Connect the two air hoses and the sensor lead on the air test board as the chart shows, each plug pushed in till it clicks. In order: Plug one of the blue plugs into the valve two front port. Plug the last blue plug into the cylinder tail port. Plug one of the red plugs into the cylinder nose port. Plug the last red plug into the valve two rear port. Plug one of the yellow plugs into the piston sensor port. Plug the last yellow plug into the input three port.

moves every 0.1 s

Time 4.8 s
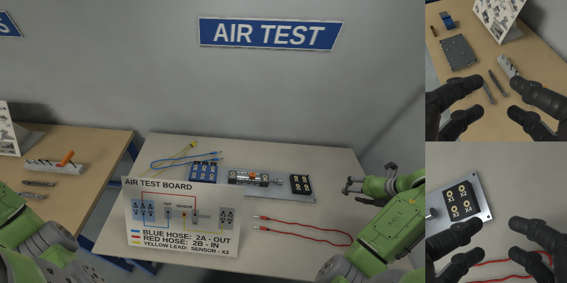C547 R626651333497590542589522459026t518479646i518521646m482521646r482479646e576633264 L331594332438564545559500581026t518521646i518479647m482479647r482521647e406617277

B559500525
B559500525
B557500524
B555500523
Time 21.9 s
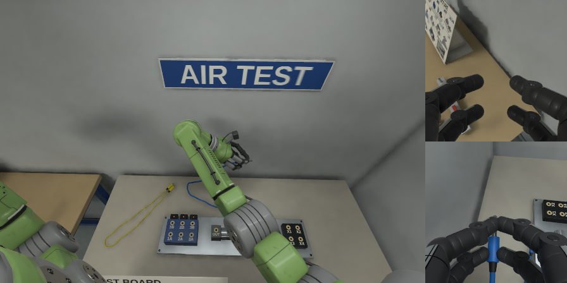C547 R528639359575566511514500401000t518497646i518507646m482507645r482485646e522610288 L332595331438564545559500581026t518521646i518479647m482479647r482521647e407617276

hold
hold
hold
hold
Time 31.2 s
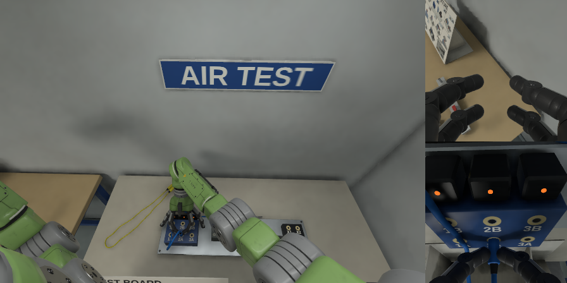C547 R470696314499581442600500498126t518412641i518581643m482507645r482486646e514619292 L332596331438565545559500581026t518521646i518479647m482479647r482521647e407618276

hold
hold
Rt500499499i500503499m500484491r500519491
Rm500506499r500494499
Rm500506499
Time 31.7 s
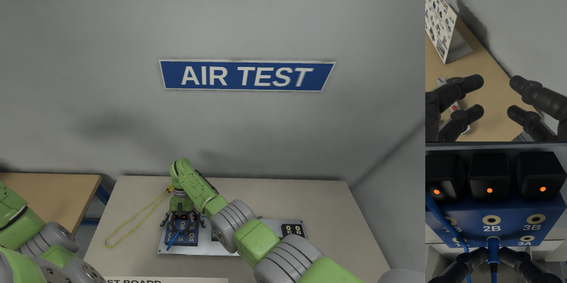C547 R470696314499581442600500498126t518411640i518584642m482510645r482483646e514619292 L332596331438564545559500581026t518521646i518479647m482479647r482521647e407618276

R501497497m500506499r500494498
Rm500507499r500492499
Rm500510501r500490501
Rm500512502r500493502
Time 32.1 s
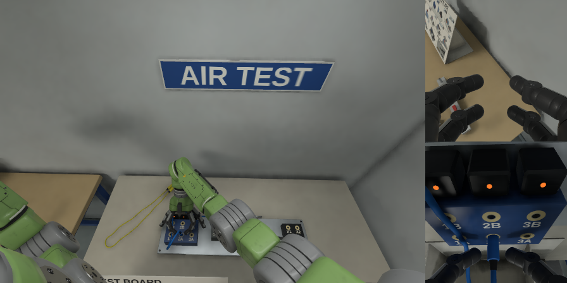C547 R470696314499581441600500498126t518411640i518585641m482519644r482474645e514619292 L332596331438564545559500581026t518521646i518479647m482479647r482521647e407618277

Rm500510502
hold
Rm500503501
Rt500501500r500501500
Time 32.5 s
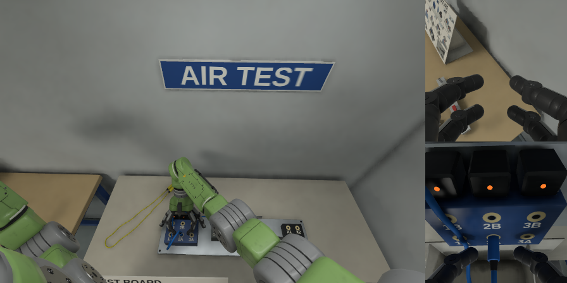C547 R470696314499581441600500498126t518411640i518585641m482527646r482472646e514619292 L332596331438564545559500581026t518521646i518479647m482479647r482521647e407618277

Rt500501500
R502497500t500517507i500487505
R502489504t500522507i500481505
R502479510t500524505i500480504
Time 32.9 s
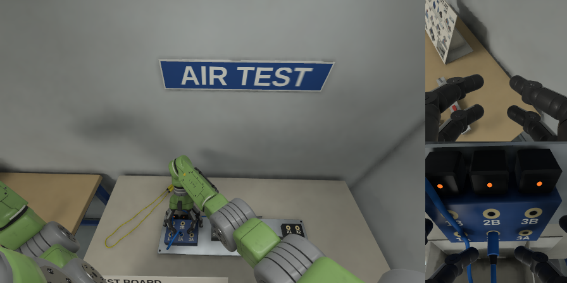C547 R470693316499581442600500498123t518431646i518570646m482528647r482472646e514618293 L332596331438564545559500581026t518521646i518479647m482479647r482521647e407618277

R504466518501502499500t500519501i500485501
R508459525503504497500t500517500i500487500
R517465527507509492500t500515500i500488500
R525476526510514487500t500514500i500488500
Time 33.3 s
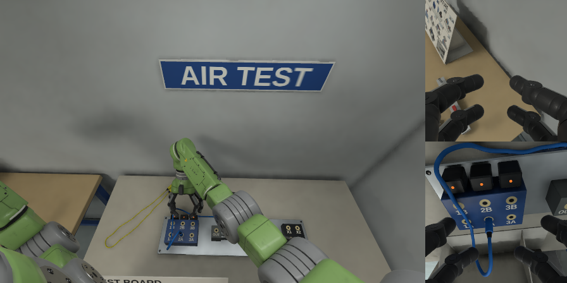C547 R474679327500585448599493488084t518453647i518553646m482528647r482472646e516613295 L332596331438565545559500581026t518521646i518479647m482479647r482521647e407618276

R529485524513517484500t500513500i500488500
R529489522514517484500t500511500i500488500e509495496 Le499500501
R530492520514518484500t500512500i500488500
R530494519514518484500t500505500i500488500
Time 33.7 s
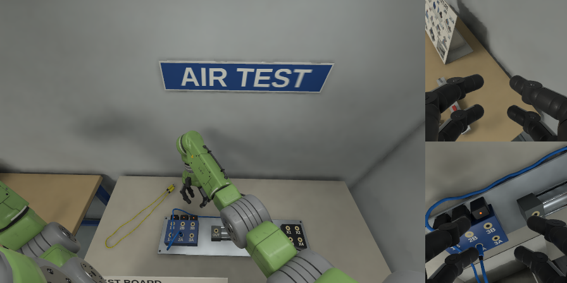C547 R486676337508593465589477460054t518468647i518538647m482528647r482472646e520614293 L332597331438564545559500581026t518521646i518479647m482479647r482521647e407619277

R530497516514518483500t500506500i500488500
R530499514514518483500t500506498i500494499m500493498r500507498
R531501510515518483500t500503500i500499500m500501500r500499500
R532503506515518483500t500501500i500499500m500500501r500500501
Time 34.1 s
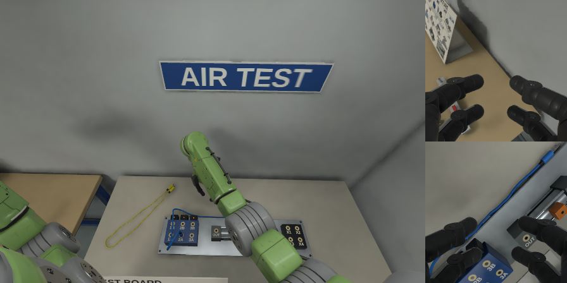C547 R499676343523595480568470434042t518473646i518531646m482526646r482474646e523616289 L332597331438565545559500581026t518521646i518479647m482479647r482521647e407619276

R532506502514518483500t500499501i500497501m500504501r500496501
R532509499514518484500i500497500m500502500
R532512495514518484500i500498500r500499500
R532514492514518483500
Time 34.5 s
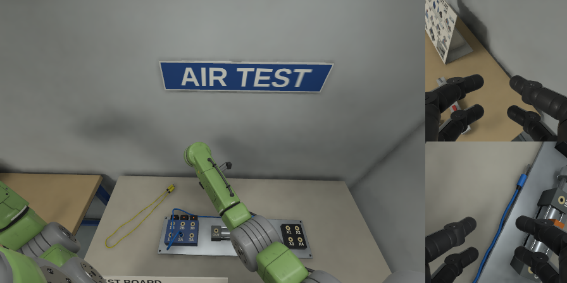C547 R512680344541591491541473413040t518472647i518528647m482528646r482472647e526623283 L332597331438564545559500581026t518521646i518479647m482479647r482521647e407619277

R532516490514517483500
R532518489514517484500
R531518488514517485500
R531518488514517485500
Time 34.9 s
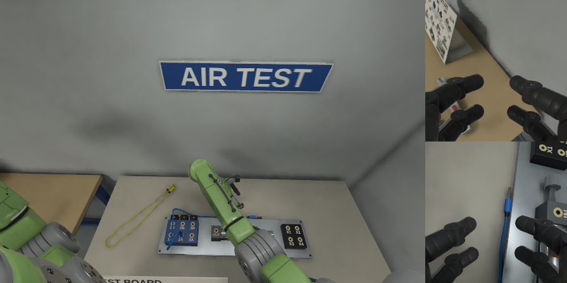C547 R526687340559581496512486402040t518472647i518528647m482528646r482472647e529630277 L332597332438564545559500581026t518521646i518479647m482479647r482521647e407619277

R527516489512515486500
R523514490510512488500
R516510493507509492500
R511507495505506495500
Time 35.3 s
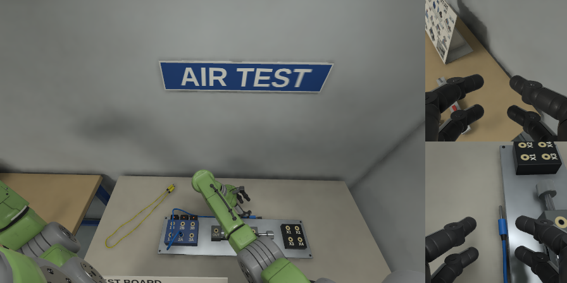C547 R534692336569572495494499400040t518472647i518528647m482528646r482472647e531634274 L332597332438564545559500581026t518521646i518479647m482479647r482521647e407619277

R506502498502503497500
hold
R501499499500500500500
hold
R501501498t500504500i500497500m500498500r500503500
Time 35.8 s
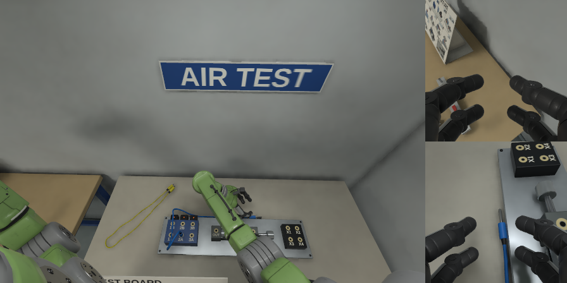C547 R535693336571571495493500400040t518472647i518528647m482528646r482472647e531634275 L332597332438564545559500581026t518521646i518479647m482479647r482521647e407619277

R506505499500500498500t500506500i500495500m500495500r500505500
R511509499500500497500t500506500i500495500r500505500
R514512499500500496500i500495500m500495500r500505500
R514514499500500495500t500503499i500497499r500503499
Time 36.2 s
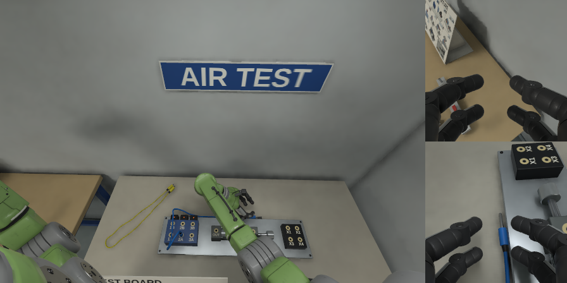C547 R539696336573568494493500400028t518479647i518523647m482523646r482477647e531635275 L332597332438564545559500581026t518521646i518479647m482479647r482521647e407619277

R514516499500500494500t500506498i500492498m500492498r500508498
R512516499500499494500t500499500i500499500m500499500r500501500
R510514498t500498501r500499501
R507511498t500497501
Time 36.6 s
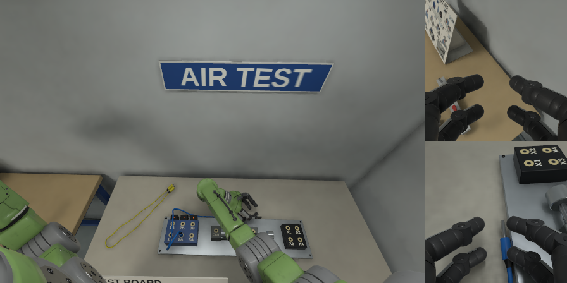C547 R544703336579562495493500400024t518480646i518520646m482520646r482481646e531635277 L332597331438564545559500581026t518521646i518479647m482479647r482521647e407619277

R505508499
R503505499
R502503499
hold
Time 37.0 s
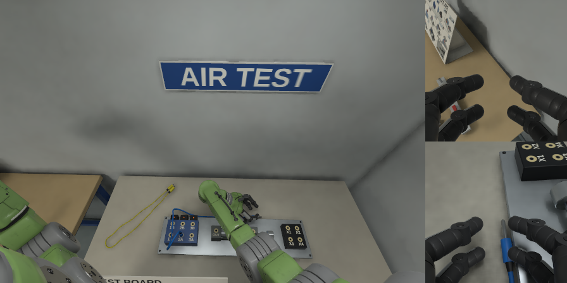C547 R545705336578562495493500400025t518479647i518520646m482520646r482479647e531636278 L332596332438564545559500581026t518521646i518479647m482479647r482521647e407619277

Rm500501501
hold
hold
R502501498m500502501
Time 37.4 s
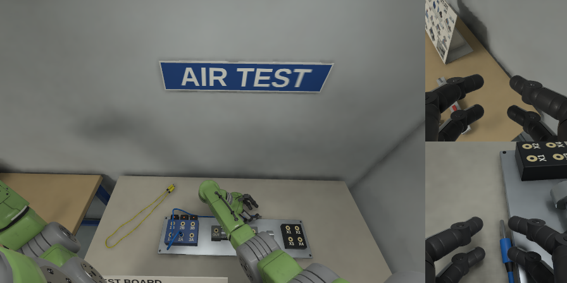C547 R545705337578562495493500400025t518479647i518520646m482520646r482479647e531636278 L332597332438564545559500581026t518521646i518479647m482479647r482521647e407619277

R504501499
R506501499
R508502499m500503501
R509502498m500503502
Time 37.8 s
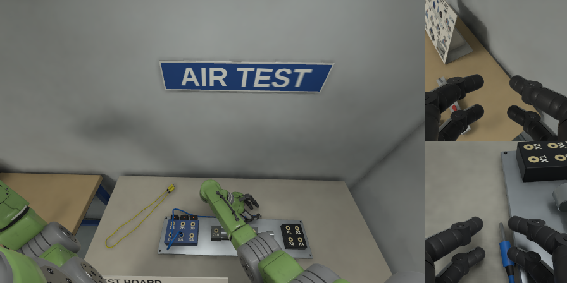C547 R547705337578562495493500400025t518479647i518520646m482520646r482479647e532636277 L332597332438565545559500581026t518521646i518479647m482479647r482521647e407619277

R510502498
R511502498m500504502
R511502499m500505502
R511502499m500506502
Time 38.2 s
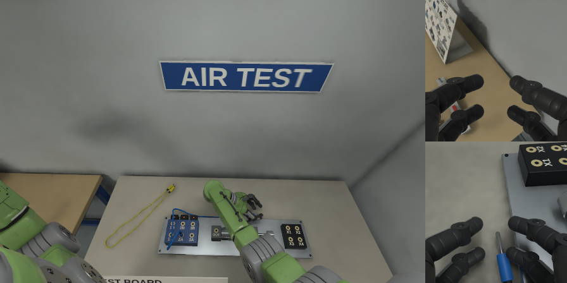C547 R550706337578562495493500400025t518479647i518520646m482518647r482479647e533637277 L332597332438564545559500581026t518521646i518479647m482479647r482521647e407619277

R510502499m500506501
R510502498m500506501
R511502498m500507501
R511502498
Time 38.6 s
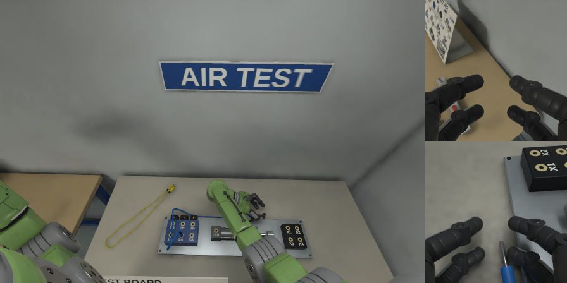C547 R553706338578562495493500400025t518479647i518520646m482519646r482479647e535637276 L332597331438564545559500581026t518521646i518479647m482479647r482521647e407619277

R511503498
R511503499m500507501
R510503498m500507502
R507502498m500508502
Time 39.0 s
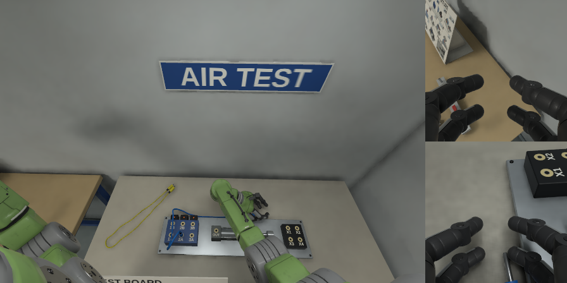C547 R557707338578562495493500400025t518479647i518520646m482520646r482479647e536637276 L332597332438564545559500581026t518521646i518479647m482479647r482521647e407619277

R504502497
hold
hold
R497500497
R492498497
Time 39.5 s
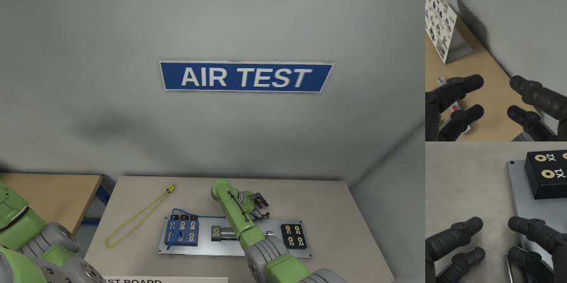C547 R557707339578562495493500400025t518479647i518520646m482521647r482479647e536637276 L332597331438564545559500581026t518521646i518479647m482479647r482521647e407619277

R489497495
R489497494
R489498495m500505501
R489498496m500505501
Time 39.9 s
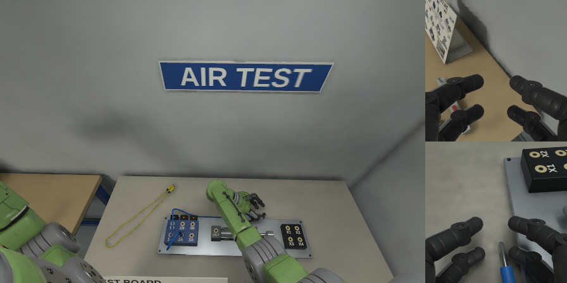C547 R552706337578562495494500400025t518479647i518520646m482521647r482479647e534637276 L332597331438564545559500581026t518521646i518479647m482479647r482521647e406619277

R491500497
R493502498
R493503500
R493504501
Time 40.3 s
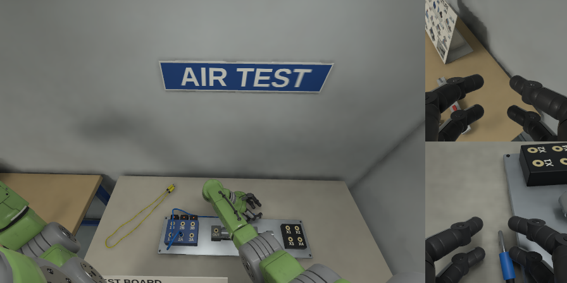C547 R548706338578562495494500400025t518479647i518520646m482521647r482479647e532636278 L332596332438564545559500581026t518521646i518479647m482479647r482521647e407619277

R494504502
R494504502500499500500
R495503503500497500500
R496503503500495500500m500504501
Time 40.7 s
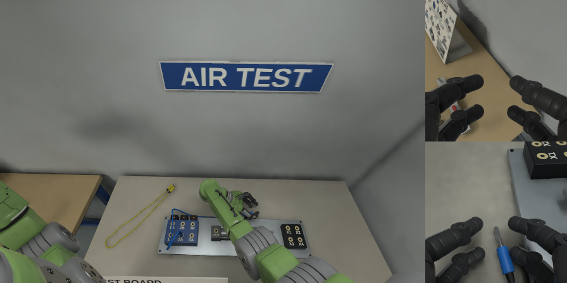C547 R546707340579562496495500400025t518479647i518520646m482523647r482479647e530634281 L332597332438565545559500581026t518521646i518479647m482479647r482521647e407619277

R498502503500494500500
R498501504500493501500
R499501504500494501500m500501500
R499500504501495500500m500499500
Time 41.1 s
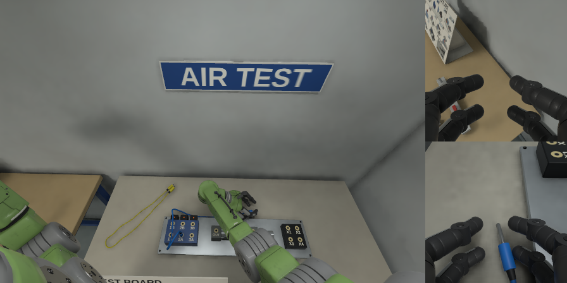C547 R544708342578562503504499400025t518479647i518520646m482526648r482479647e530635280 L332597332438564545559500581026t518521646i518479647m482479647r482521647e407619277

R500500502m500498499
Rm500497499
Rm500496499
Rm500496499
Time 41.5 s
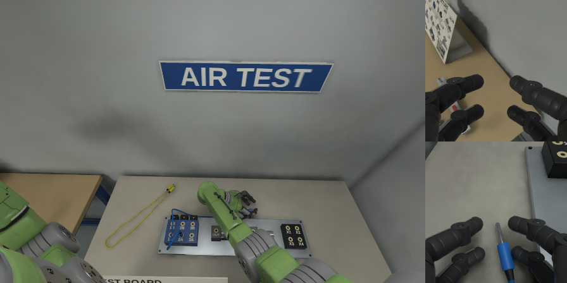C547 R544708343579562505506500400025t518479647i518520646m482524647r482479647e529635279 L332597332438564545559500581026t518521646i518479647m482479647r482521647e407619277

Rm500496499
Rm500498500
hold
hold
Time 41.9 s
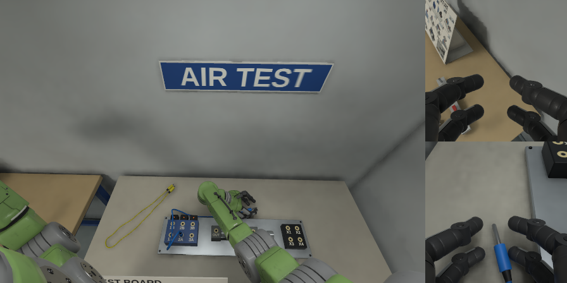C547 R544708343579562505506500400025t518479647i518520646m482521647r482479647e529635279 L332597331438564545559500581026t518521646i518479647m482479647r482521647e407619277

R499499497500497500500t500501500m500499500r500501500
R497499496500494500500t500505500i500496500m500495500r500505500
R496500494500492500500t500505500
R495499495500493500500t500505500i500496500m500495500r500505500
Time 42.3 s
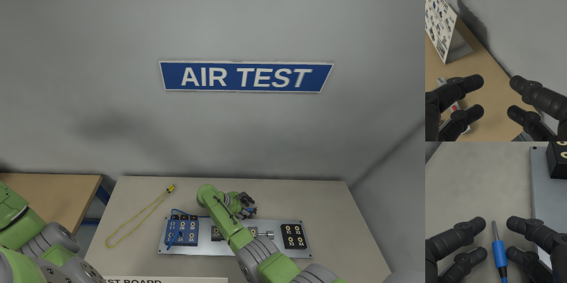C547 R543708342578562511514500401019t518483647i518518646m482517647r482483647e531637275 L332597331438564545559500581026t518521646i518479647m482479647r482521647e407619277

R497500496500496500500t500505500i500496500m500495500r500505500
Rt500505500i500496500m500495500r500505500
Rt500505500i500496500m500495500r500505500
Rt500505500i500496501m500499500r500500499
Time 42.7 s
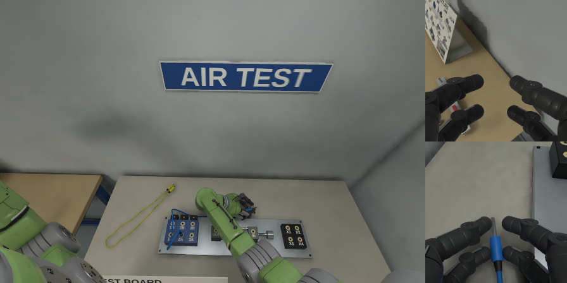C547 R542708342578562514517500401008t518489647i518514646m482514647r482487647e531638273 L332597332438564545559500581026t518521646i518479647m482479647r482521647e407619277

Rt500505500i500496500r500500499
Rt500505500i500495500
Ri500494500m500499499
Ri500495500
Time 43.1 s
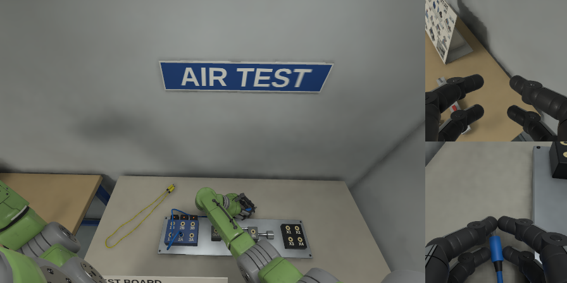C547 R542708341578562513517500401000t518495647i518509647m482514647r482486646e531638273 L332597332438564545559500581026t518521646i518479647m482479647r482521647e407619277

Rt500503499i500496498m500494498r500504499
Rt500511494i500485492m500482493r500516494
Rt500520488i500473483m500470484r500528485
Rt500525484i500465476m500463477r500536478
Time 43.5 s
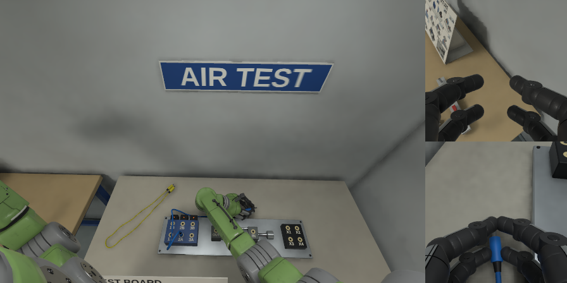C547 R542708341578562513517500401000t518496646i518507646m482511646r482488646e531638273 L332597332438564545559500581026t518521646i518479647m482479647r482521647e407619277

R501498499t500524484m500464477r500535478 L502497499
R501489499500499501500 L502489499
R499479500499499503500 L501480499
R494472501495498510500 L501471498
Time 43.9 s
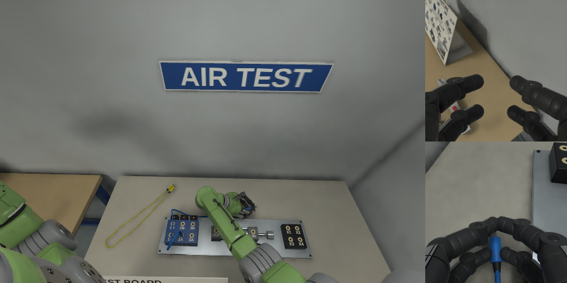C547 R541704341576563514518500402000t518497645i518507646m482511646r482488646e533638271 L332593332438564545559500581026t518521646i518479647m482479647r482521647e405616278

R489470501492496517500 L502467498
R486472501490494521500 L502472498
R485475502489493523500 L501481498
R484477503489494524500 L501491499
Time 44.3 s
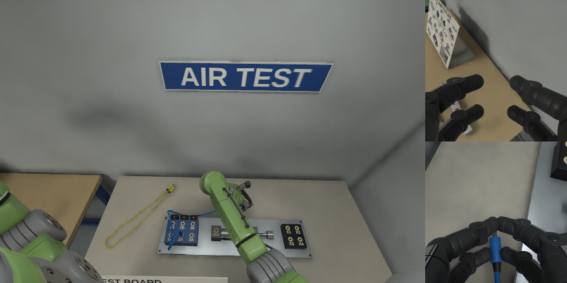C547 R535693342554584509527493404000t518497645i518507646m482511646r482488646e537637268 L332582332439565545559500581026t518521646i518479647m482479647r482521647e401608281

R484480503489494524500 L501496499
R483481502489494524500
R483482501489494524500
R483482499489493525500
